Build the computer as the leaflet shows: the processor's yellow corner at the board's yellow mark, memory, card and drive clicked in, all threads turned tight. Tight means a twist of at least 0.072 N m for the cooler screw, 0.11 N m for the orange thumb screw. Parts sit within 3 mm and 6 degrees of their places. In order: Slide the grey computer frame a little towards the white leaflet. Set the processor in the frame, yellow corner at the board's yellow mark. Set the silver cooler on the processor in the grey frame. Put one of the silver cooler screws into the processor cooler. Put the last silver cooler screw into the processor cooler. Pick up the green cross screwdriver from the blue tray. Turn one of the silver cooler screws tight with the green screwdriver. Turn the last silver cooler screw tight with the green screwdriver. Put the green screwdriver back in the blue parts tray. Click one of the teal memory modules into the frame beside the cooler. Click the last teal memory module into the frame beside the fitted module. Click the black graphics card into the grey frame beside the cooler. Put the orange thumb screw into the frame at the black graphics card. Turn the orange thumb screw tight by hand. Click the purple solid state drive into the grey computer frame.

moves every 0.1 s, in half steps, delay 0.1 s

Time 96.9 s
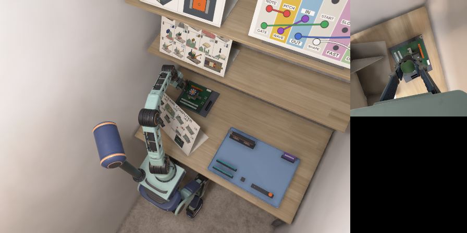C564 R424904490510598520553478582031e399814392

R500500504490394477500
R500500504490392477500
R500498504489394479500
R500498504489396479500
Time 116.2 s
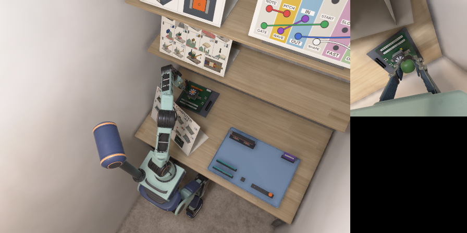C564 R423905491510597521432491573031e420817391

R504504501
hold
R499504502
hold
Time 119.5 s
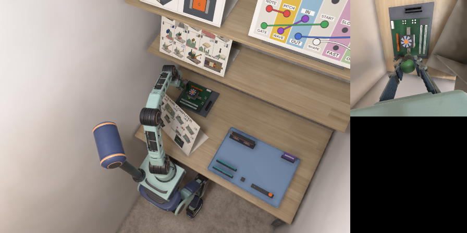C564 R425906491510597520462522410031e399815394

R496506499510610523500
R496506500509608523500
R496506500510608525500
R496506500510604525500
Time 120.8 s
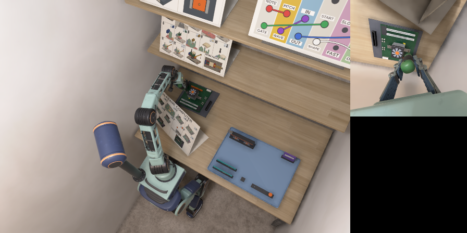C564 R424906491510597520401509506031e393815394

R499488497491398479500
R501502503489392479500
R499502502489392479500
R500500500491394477500
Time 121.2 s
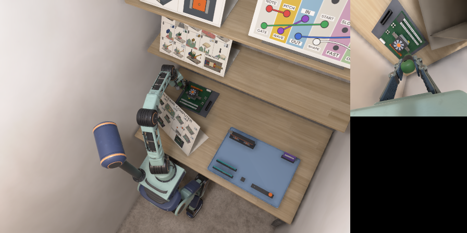C564 R423903491509598520424520438031e396814393

R498500499491392477500
R501500498490396477500
R500500500490394477500
R500500500490392477500
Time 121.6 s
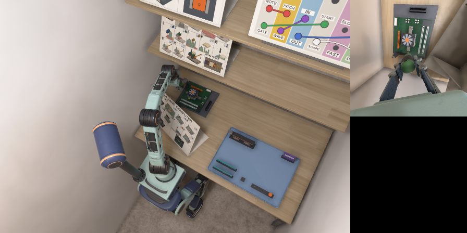C564 R423903490509597520496521402031e399814392

R500500500490392477500
R500500500489394479500
R500500500489394479500
R501500498490392477500
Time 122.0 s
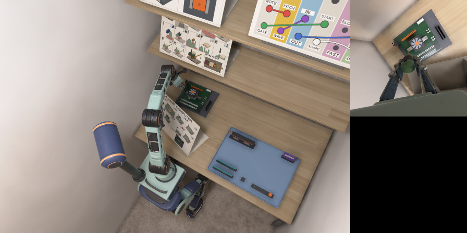C564 R423903491509597520571508430031e403814391

R501500498491392477500
R498498499490392477500
R500498500490392477500
R500500500490392477500
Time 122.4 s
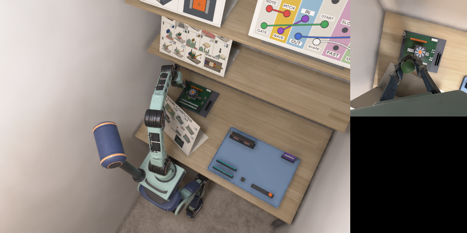C564 R423903490509597521599490504031e406814391

R501502498489394479500e525504497
R501500498489392479500
R502500501489396479500
R500500500490392477500
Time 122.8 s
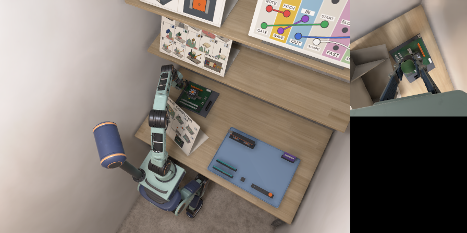C564 R423903490509598520562479576031e411815390

R500500500491392477500
R502500501491394477500
R502500501490394477500
R500500500490392477500
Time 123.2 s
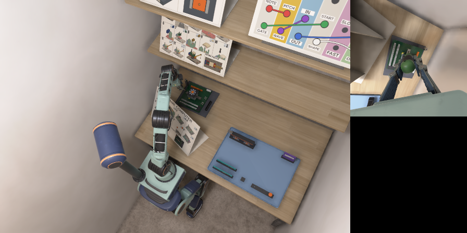C564 R423903490509597521483481597031e414815390

R500500500489392479500
R500500500489394479500
R500500500489392479500
R500500500491400479500
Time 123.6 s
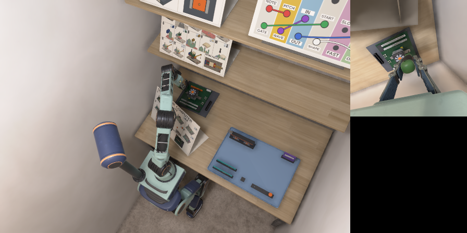C564 R423903490509597520416496554031e419817390

R502498501494438487500
R500500500498478495500
hold
hold
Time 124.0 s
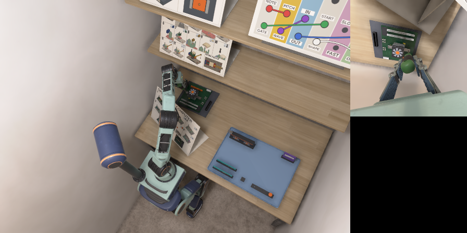C564 R424903490509597520401507509031e422818390

hold
R501502503
R502504505
hold
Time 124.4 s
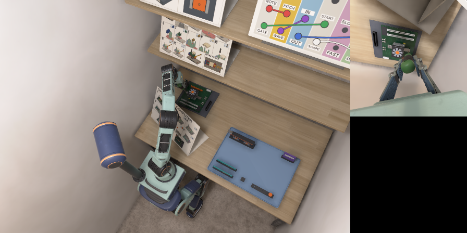C564 R424904491509597521401508509031e422818390

hold
hold
R502504501
R503508503
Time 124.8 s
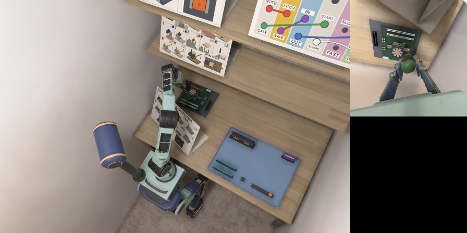C564 R424904491509597521401508509031e422818390

R501510503
R502506501
R502506501
hold
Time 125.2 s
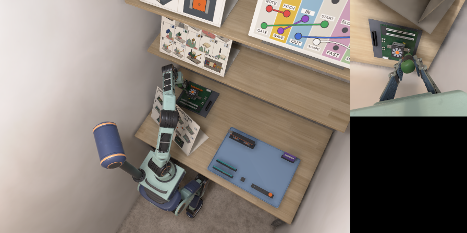C564 R424905491509597521401508509031e423819391

hold
R501504503
R500504504
R499504502
R498504499
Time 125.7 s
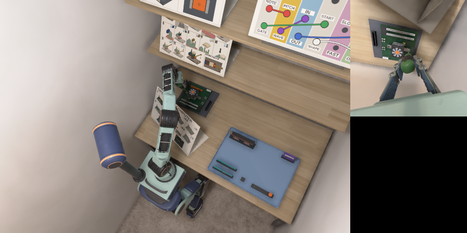C564 R424905492509598520401508509031e423819391

R499504497
R501504498
R503504497
R504504500
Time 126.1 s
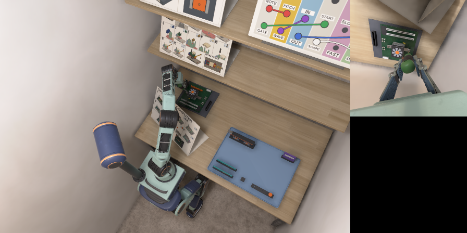C564 R424905491510597521401508509031e422818390

R504502501
R503502503
R501504503
R499506502
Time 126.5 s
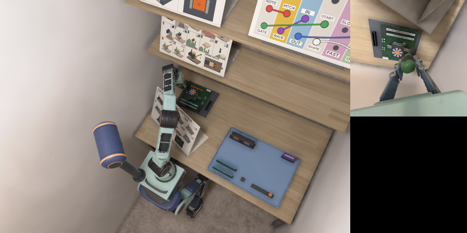C564 R424905491509598520401507508031e423819391

hold
hold
hold
R500500496
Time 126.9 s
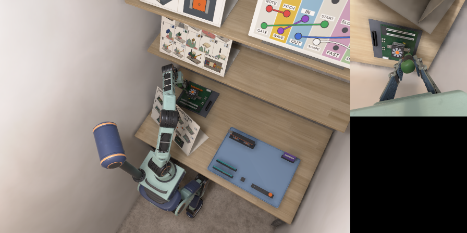C564 R424905492509597520401508509031e423819391

R498494493
R497488490
R497486490
hold
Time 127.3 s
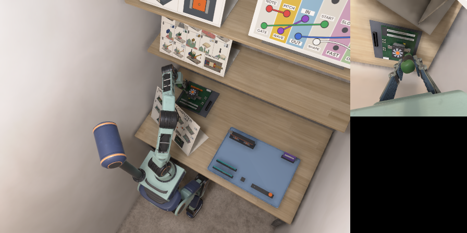C564 R424903490509597521401508509031e422818389

hold
hold
R500498500
hold
hold
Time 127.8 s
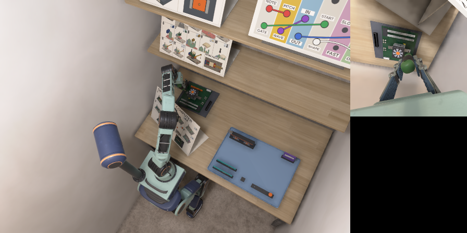C564 R424903489509597520401508509031e422817389

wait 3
R502504507
R502508511
hold
R501502503
